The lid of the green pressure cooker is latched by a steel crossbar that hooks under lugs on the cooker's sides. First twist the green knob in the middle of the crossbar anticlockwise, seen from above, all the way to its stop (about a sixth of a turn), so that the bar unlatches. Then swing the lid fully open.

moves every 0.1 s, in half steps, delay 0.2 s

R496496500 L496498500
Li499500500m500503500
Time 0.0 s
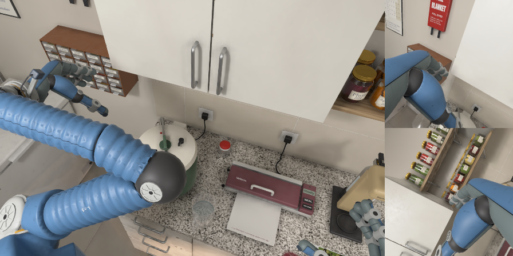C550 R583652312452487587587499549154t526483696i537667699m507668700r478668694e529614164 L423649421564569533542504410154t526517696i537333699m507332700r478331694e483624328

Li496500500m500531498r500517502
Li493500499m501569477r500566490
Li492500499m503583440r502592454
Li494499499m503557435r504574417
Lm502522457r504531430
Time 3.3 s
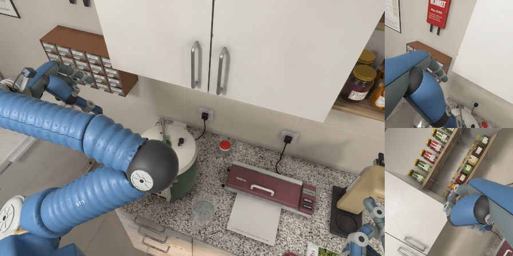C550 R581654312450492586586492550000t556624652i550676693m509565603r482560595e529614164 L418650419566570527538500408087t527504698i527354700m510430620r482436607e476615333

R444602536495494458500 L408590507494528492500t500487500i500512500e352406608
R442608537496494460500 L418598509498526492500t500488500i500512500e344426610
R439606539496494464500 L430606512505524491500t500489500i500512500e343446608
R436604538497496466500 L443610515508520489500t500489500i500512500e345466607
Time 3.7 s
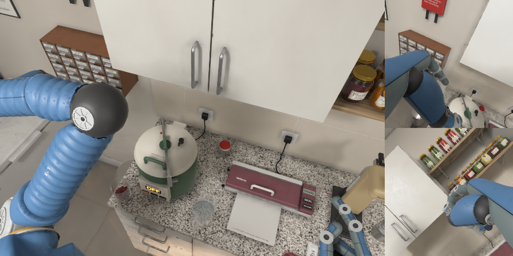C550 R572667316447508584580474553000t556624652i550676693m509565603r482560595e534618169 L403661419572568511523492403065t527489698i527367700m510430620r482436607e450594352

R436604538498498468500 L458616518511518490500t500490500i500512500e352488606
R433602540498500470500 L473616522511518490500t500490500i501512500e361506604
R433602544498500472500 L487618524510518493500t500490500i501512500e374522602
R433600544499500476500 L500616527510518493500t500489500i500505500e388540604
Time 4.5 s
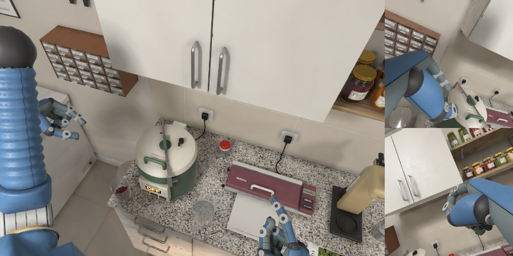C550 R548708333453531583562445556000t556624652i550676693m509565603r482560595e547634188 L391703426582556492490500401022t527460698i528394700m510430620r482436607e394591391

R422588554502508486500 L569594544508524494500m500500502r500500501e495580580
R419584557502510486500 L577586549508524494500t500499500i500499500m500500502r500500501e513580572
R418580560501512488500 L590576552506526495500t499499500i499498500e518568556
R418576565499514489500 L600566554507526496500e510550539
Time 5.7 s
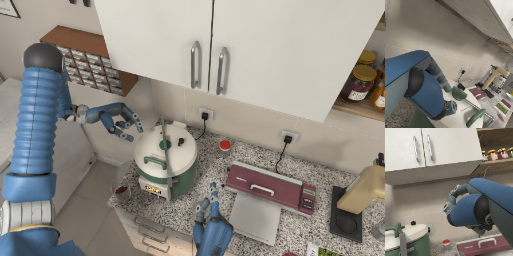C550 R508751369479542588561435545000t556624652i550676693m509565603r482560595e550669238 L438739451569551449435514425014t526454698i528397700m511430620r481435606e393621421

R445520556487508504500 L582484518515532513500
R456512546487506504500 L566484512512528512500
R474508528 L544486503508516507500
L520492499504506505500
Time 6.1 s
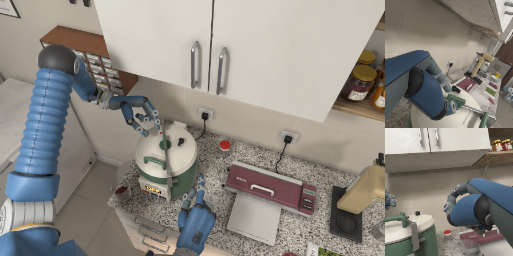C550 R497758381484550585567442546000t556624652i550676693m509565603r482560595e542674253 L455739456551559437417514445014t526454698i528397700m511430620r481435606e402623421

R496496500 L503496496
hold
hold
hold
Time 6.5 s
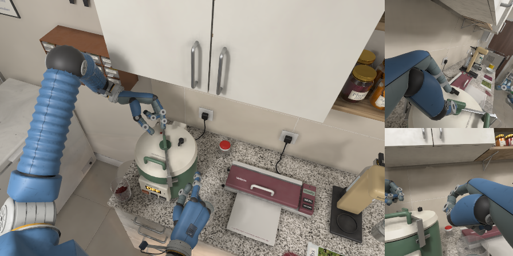C550 R494759385485553583568444547000t556624652i550676693m509565603r482560595e540674258 L460738457543563435413512453014t526454698i528397700m511430620r481435606e407623420

hold
L498496496i500499500m499500500
R500494496 L497494495
hold
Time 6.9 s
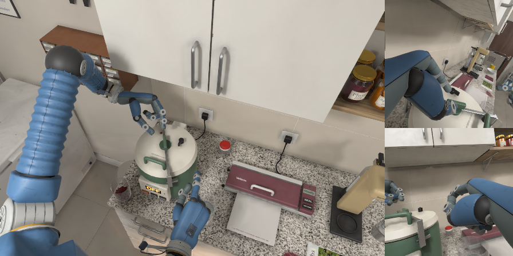C550 R493759385485553583568444548000t556624652i550676693m509565603r482560595e540674258 L460738457544563436413512452014t526454698i528397700m511430620r481435606e407623420

Li500499500
hold
Li500499500
L498496496
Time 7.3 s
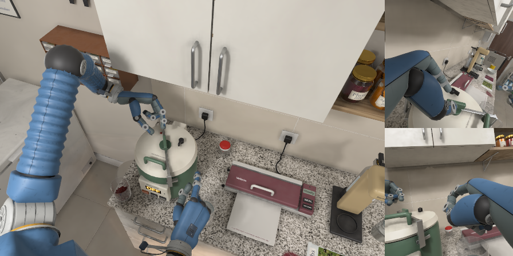C550 R494759385485553583568444548000t556624652i550676693m509565603r482560595e540673257 L460737457544563436413512452015t526454698i529397700m510430620r481435606e406622420

L505502491500502500500i500499500m499500500
L515514481500504500500
L526528472498506501500i501499500
L532538466499506503500m499500500e529536515
L528540466499506503500e529536515
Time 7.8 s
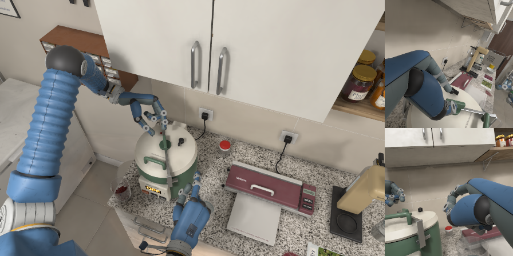C550 R493759385485553583568444548000t556624652i550676693m509565603r482560595e540673258 L462739456543563435412512453015t526454698i529397700m509430620r481435606e407623420

L522536467m499500500e524532513
L513532471m499500500e513528514
L507526479i501500500e509526513
L504516485m499500500
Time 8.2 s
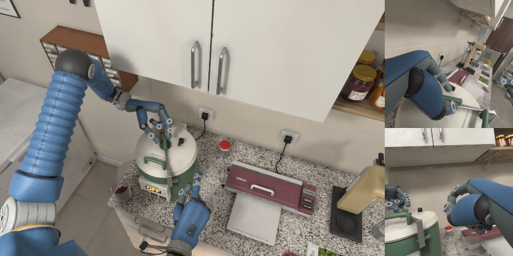C550 R494759385485553583568444548000t556624652i550676693m509565603r482560595e540673258 L466746451540562433411510456015t526454698i530396700m509430620r481435606e411627421

Li501500500m499500500
Lm499500500
Lm499500500
Lm499501499
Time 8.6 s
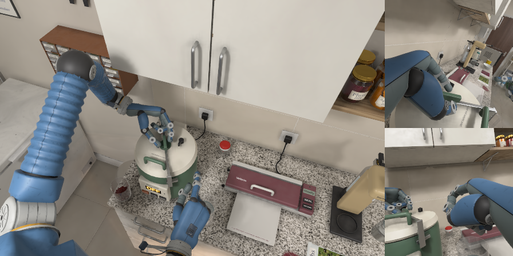C550 R493759385485553583568444548000t556624652i550676693m509565603r482560595e540673258 L468750448540562433411511456015t526454698i532397700m508430620r481435606e412628422

Li500499500m498501499
hold
Li501499500
Lm498500500
L499496494
Li500499500m498500500
Li501499500
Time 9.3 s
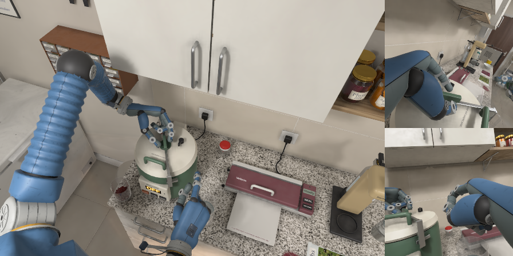C550 R494759385485553583568444548000t556624652i550676693m509565603r482560595e540673258 L468750448540563433411510456014t526454698i534397699m505430620r481435606e412628422

L498494496m498500500
Lm498500500
Lt500498500i500499500m499500500
L498496496502498499500t500496500i500500501
L498496496502494499500
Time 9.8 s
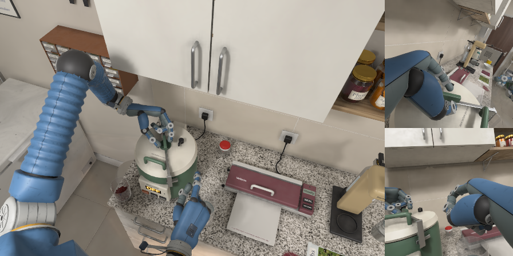C550 R494759385485553583568444548000t556624652i550676693m509565603r482560595e540673258 L468750448540563433411510456014t526454698i536397699m503430619r481435606e412628422

L497496495500492500500t500497500i499501500
L496496495500490500500t500497500i499504499
L497496495500490500500t500497500
L497496495500490500500t500502500i500502500
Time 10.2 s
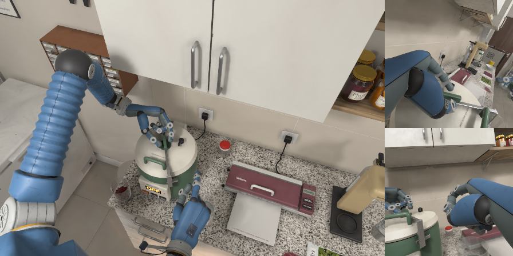C550 R494759385485553583568444548000t556624652i550676693m509565603r482560595e540673258 L468750448543563435412511453011t526450698i537397700m503430619r481435606e411627422

L497496495500486500500t500502500
L495496494500482500500i500502500
L494496492500472500500i499503500e490486494
L491496491500466500500t500498499i499500499e488480490
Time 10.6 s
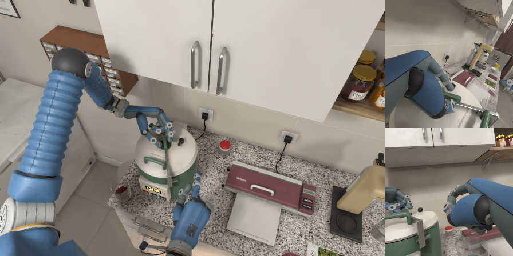C550 R494759385485553583568444548000t556624652i550676693m509565603r482560595e540673258 L468750448548563438416511446011t526451698i537398700m503431619r481435606e410625421

L492494488500460500500t501487497i501510497m500499498r500500497e487476486
L492496488500456500500t500501500i499502500m500499501r500501500e484474486
L494496487502454499500i499499501e486476485
L497496488500454500500t502493499i498502499m501500501r500500501
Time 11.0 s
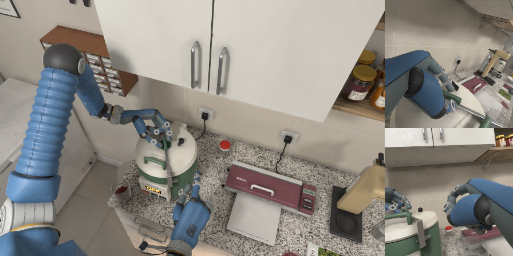C550 R493759385485553583568444548000t556624652i550676693m509565603r482560595e540673258 L467750448560563450430511430007t526449697i538403699m503430618r481435605e407620418

L496496487500454500500t502478494i499516494m503500496r500499496
L496496487500454500500t504466489i501528489m503501495r500500495
L497496488500454500500t504465488i501527490m503501495r500500495
L496496491500454500500i498522491m503500495r500500495
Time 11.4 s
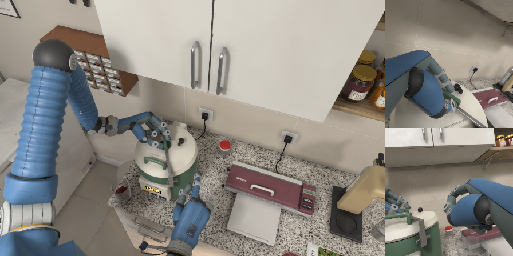C550 R494759385485553583568444548000t556624652i550676693m509565603r482560595e540673257 L467750447572563470453511412006t526449698i537404698m505430616r481435603e404614414

L496498495500454500500i495513494m502500495r500499495
L498502496500454500500t506476491i496513494m502500495r500499496
R500498500 L497504499500456500500t507475491i497514494m501500495r500499496
L496506500500460500500m501500495r500499496
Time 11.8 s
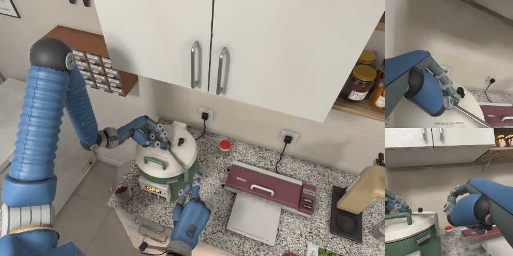C550 R493759385485553584568444548000t556624652i550676693m509565603r482560595e539673258 L467749445578562491480511403000t522437694i537417694m509431609r481434597e405610411

L494508501498474501500t508473490i499516493m501499496r500499496
Li500516493m500499498
Li499516493m501498498r500498498
hold
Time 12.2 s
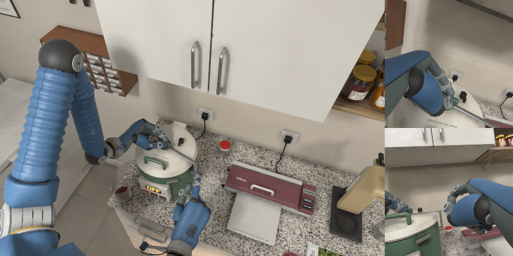C550 R494759385485553583568444548000t556624652i550676693m509565603r482560595e539673258 L468748445578562509502512401000t521438695i536418695m510431604r481433592e411611410

L493510508499500503500
L490512507
hold
L490510507t508478493i501513494m500499499
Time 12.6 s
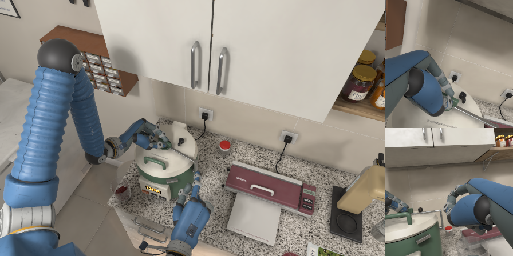C550 R494759385485553583568444548000t556624652i550676693m509565603r482560595e539673258 L468748445578561508502511401000t520439695i533418695m511429602r481431590e411610409

L490496507496504506500t503491498i500505498m500499500
L489480510495510509500t500501500i500499500m500501500
L492476511495522512500t500502499i500498500m500501501e482454462
L496476511493532512500t500502499i500496500e469458468
L504484507494540514500t500503500i500495501e465470479
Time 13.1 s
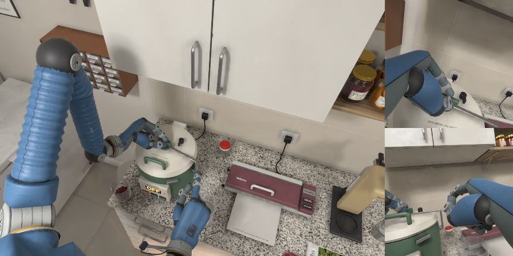C550 R494759385485553583568444548000t556624652i550676693m509565603r482560595e539673258 L468747446577563506499510401000t520441696i533418695m511428602r481431590e410608407

R499496494 L504492507493542517500t503513502i497486503m500501507r500502506e492482484
R502498495 L505502506495540516500t505512502i496485503m500500509r500504510e525498492
R499496498 L504510507495536516500t505508502i496487503m500500510r500504511e535510503
R499498498 L500518504495526513500i498493502m500499506r500501509
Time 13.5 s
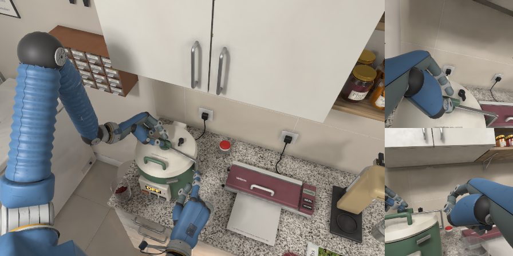C550 R493759385485553583568444547000t556624652i550676693m509565603r482560595e540673258 L467746447572568486477504403001t520447696i533410697m511429604r481432592e404602403

L497518504497516508500t502501501i499496501r500500506
L495510498i499498500m500500504
R496496495 Li499499500m500500503
Lm500500503r500500501
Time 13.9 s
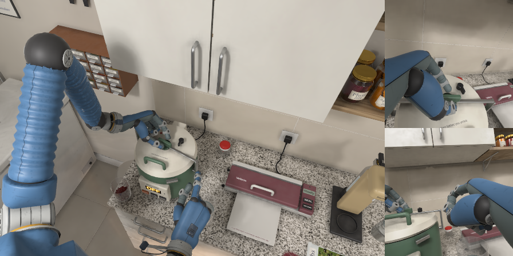C550 R494759385485553583568444548000t556624652i550676693m509565603r482560595e540673258 L467749447562573470459498409017t525455698i529396700m511429614r481435605e407603403

L500496496m500500503
hold
Lm500501502
hold
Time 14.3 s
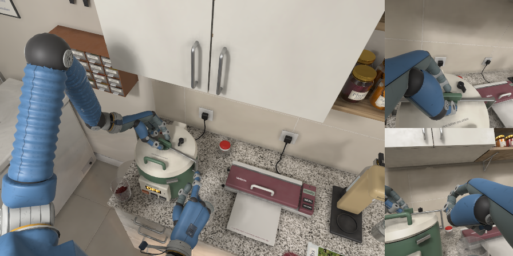C550 R493759385485553583568444548000t556624652i550676693m509565603r482560595e540673258 L467750447562573470458498409018t526455698i528395700m511429618r481435606e408603404

hold
L499496498
hold
hold
hold
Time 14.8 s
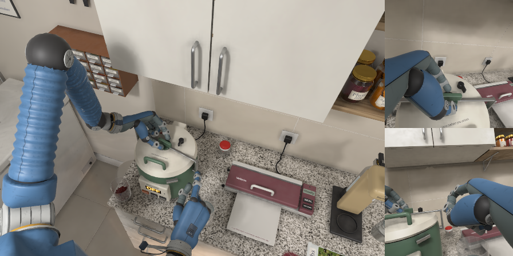C550 R493759385485553583568444548000t556624652i550676693m509565603r482560595e540673258 L467750447562573470459498409017t526455698i528395700m511430620r481435607e408603404

Lt501496500i500503500
L498496496500496500500t500494500i500504500
L497496495t500494500i500505500
L497496495502494499500t500495500i500505500
L497496495502494499500t500499500i500501500
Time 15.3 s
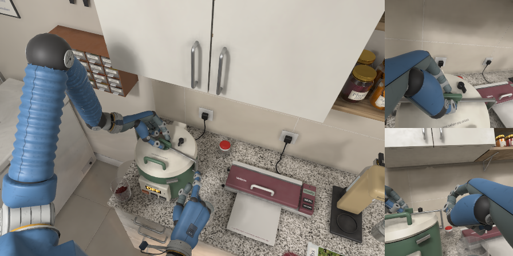C550 R494759385485553583568444548000t556624652i550676693m509565603r482560595e540673258 L467750448562573471460498409011t526451698i528398700m511430620r481435607e408603404

L499496494500492500500t501488496i502512496m500500497r500500498
L499496494500488500500t503475492i504525492m500501495r500500495
L499496494500484500500t504465487i506535487m500501495
L498496492500478500500m500500495r500500495
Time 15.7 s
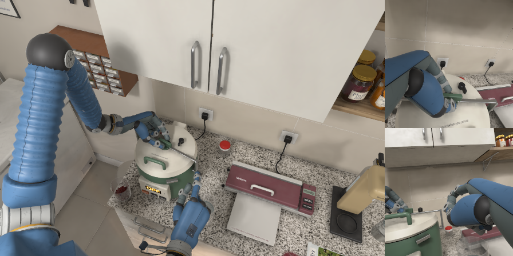C550 R494759385485553583568444548000t556624652i550676693m509565603r482560595e540673258 L467750448563573473463498407010t526449698i528398700m511430619r481435606e409603403

L497496490500472500500m500500495r500500495
L499496489500466500500m500500495r500499495
L499496489500464500500m500500495r500499496
L499496489500468500500m500500495r500499496
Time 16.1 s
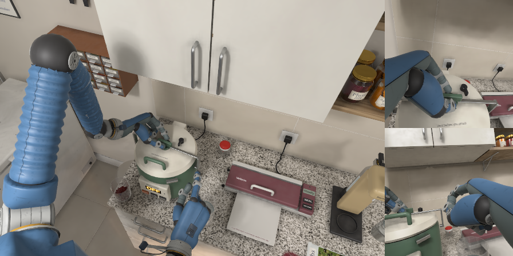C550 R494759385485553583568444548000t556624652i550676693m509565603r482560595e540673258 L467750447566573483478498403009t526450698i528399700m511431611r481435598e413602400

L497496495502472499500i504524490m500500495r500499496e547504482
L498498496502482499500m500500495r500499496
L497498499
Lm500498498r500498498
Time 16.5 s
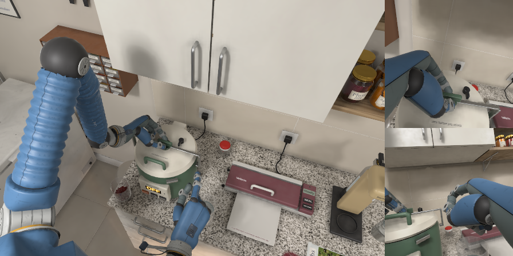C550 R494759385485553583568444548000t556624652i550676693m509565603r482560595e539673258 L467750446568573495497497400003t522447697i530407698m511430605r481434593e421600395

R498496496
hold
Lt506475492i503519493m500499499
L497494499t502492498i501507498m500501500
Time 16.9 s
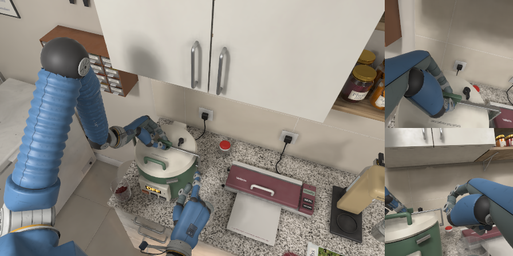C550 R493759385485553583568444548000t556624652i550676693m509565603r482560595e539673258 L467750446568573496498496400003t522447697i530407698m512429602r481432590e422600394

L497492499t500501500i500499500
L497484499t500502500i500498500m500501501
L496476497504500498500t500503500i499497500
L493462495505504496500t500504500i499496500
L489458492507510492500t503508500i499491501m500501507r500503507e458490510
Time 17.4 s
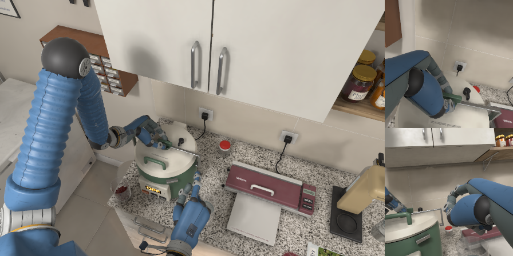C550 R494759385485553583568444548000t556624652i550676693m509565603r482560595e539673258 L467750447568573497499497400006t521449697i530406698m512429602r481431590e423599393

L479466484513518485500t504506500i499492501r500502508
L467484474517524480500i499494501m499500512r500501509
L456498461516532479500i499497501r500501509
L454500451511536481500t501500501m499499507r500502507
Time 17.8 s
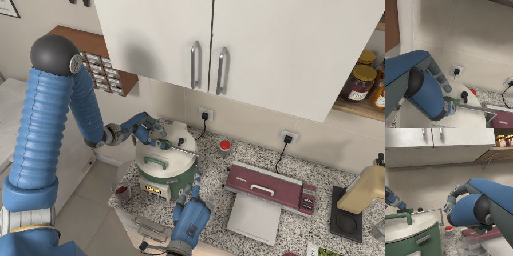C550 R494759385485553584568444548000t556624652i550676693m509565603r482560595e539673258 L466743446571571497494502400017t524456697i529397699m512431608r481434596e417597393

L455494440497538490500i500499500r500501505
L459488429487536502500t501500500m500500503
L467492423478528515500
L477502422476518523500
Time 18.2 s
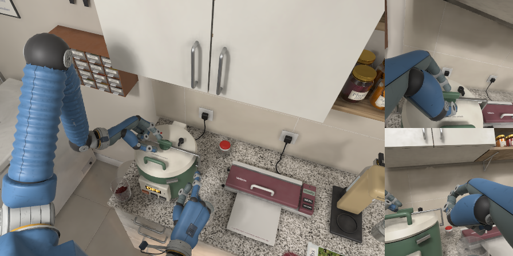C550 R493759385485553583568444548000t556624652i550676693m509565603r482560595e540673258 L459743438576564488475511404020t526457698i528393700m511430617r481436606e406603404

L489520441479510521500
L494538465487506515500
L493546486
L494540496497502504500
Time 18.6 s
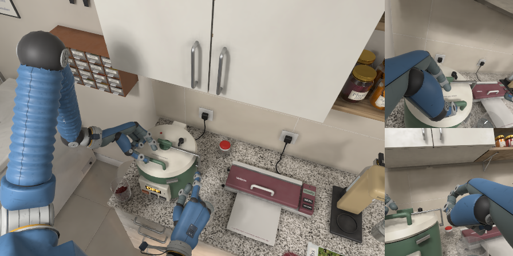C550 R494759384485553584568444547000t556624652i550676693m509565603r482560595e540673257 L454743425567568470463496407020t526457698i528393700m511430619r481435606e409598397

L494522496
hold
hold
hold
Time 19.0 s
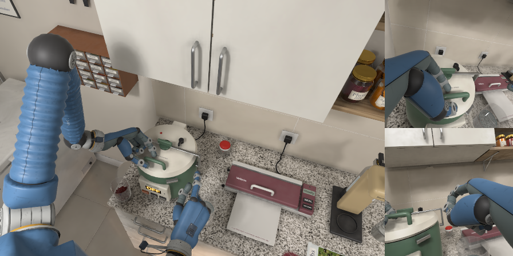C550 R493759385485553583568444548000t556624652i550676693m509565603r482560595e539673258 L453751424564569467462492408020t526457698i528393700m511430619r481435607e410602402

hold
hold
hold
L499498498t500496500i500504500
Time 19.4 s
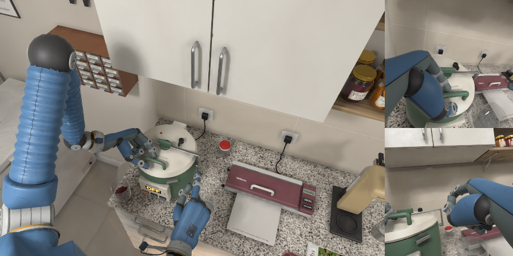C550 R494759385485553584568444547000t556624652i550676693m509565603r482560595e540673258 L453751423564570467462492408020t526457698i528393700m511430619r481435607e411602402

L498500496
Lt500496500i500504500
L498500496t500496500i500504500
L498500496i500504500
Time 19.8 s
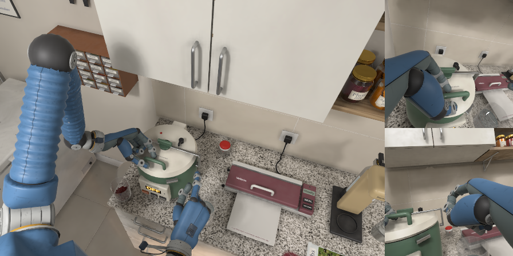C550 R493759385485553583568444548000t556624652i550676693m509565603r482560595e540673258 L453751423564569467462492408015t526454698i528396700m511430619r481435607e411602402

L498502496t500497500i500504500
L498502496t500497500i501505500
L500502496t500496500i501505500
Lt500496500i501505500
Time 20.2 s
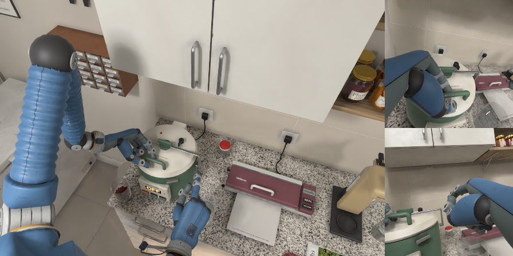C550 R494759385485553583568444548000t556624652i550676693m509565603r482560595e540673258 L453752423564570467462492408010t527451698i529400700m511430619r481435607e411603403

L497500495t500496500i500504500
Lt500496500i500504500
Lt499496500i500505500
Lt500496500i501505500
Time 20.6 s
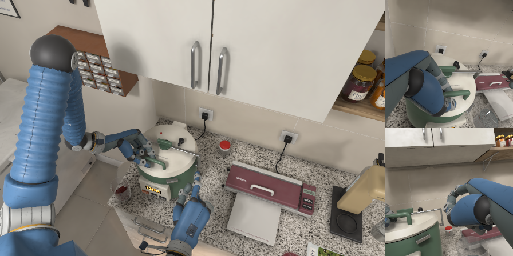C550 R494759385485553583568444548000t556624652i550676693m509565603r482560595e540673258 L454753423564570467462492408001t527445698i530406700m511430619r481435607e411604403

Lt500496500i500501500
L500496496t500496500
Lt500497499i501506498
Lt501489496i502515495m500500496r500500496
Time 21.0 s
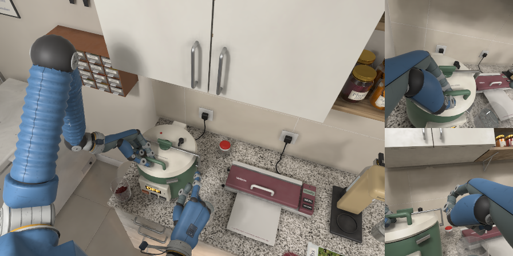C550 R494759385485553583568444548000t556624652i550676693m509565603r482560595e540673258 L453753423564570467462492408000t527441698i530410701m511430619r481435607e411604404

Lt502486495i503518494m500501495r500500495
L500494496m500501495r500500495
L499494494t502483494i503519493m500500495r500500495
Lt502480493i504522492m500500495r500499495
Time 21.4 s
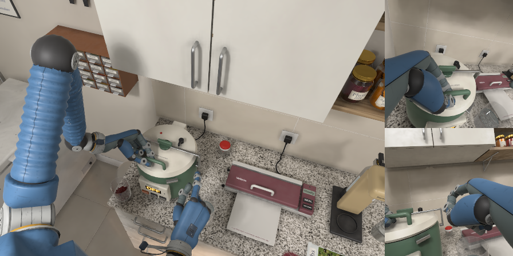C550 R494759385485553583568444548000t556624652i550676693m509565603r482560595e540673258 L453753423564570467462492408000t526438697i530412700m511431615r481435602e411604404

Lt503477492i505525490m500500495r500499496
Lt503474490i505529488m500500495r500499496
Lt504471489i505532486m500500495r500499496
R498494501 L501484497t503470488i504534485m500500495r500499496
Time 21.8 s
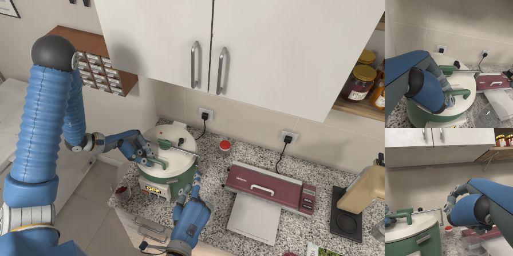C550 R494759385485553583568444548000t556624652i550676693m509565603r482560595e540673258 L453753423564570468462492408000t527437697i532412700m511431608r481434596e411604403

R496490506501500502500 L502474499501500497500i504533485m500499496r500499497
R493486517500500504500 L503454505500500496500m500498498r500498497
R489484528501500506500 L504432513497500495500
R485486537501500506500 L505410524497500495500t505471488m500498499e509452437
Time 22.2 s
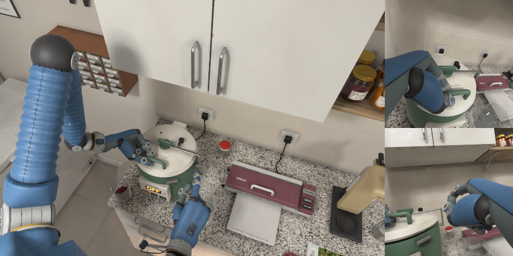C550 R493758386485553583568445548000t556624652i550676693m509565603r482560595e539673258 L454751423565569468463492407000t526437697i530413700m511430602r481433591e411603403

R482492540502500508500 L510398533497498495500e537456426
R478496542504500507500 L513396540497498495500e538460428
R477498545504502507500 L516400546497498495500e530470439
R473498549504502507500 L517404552496500493500e543484452
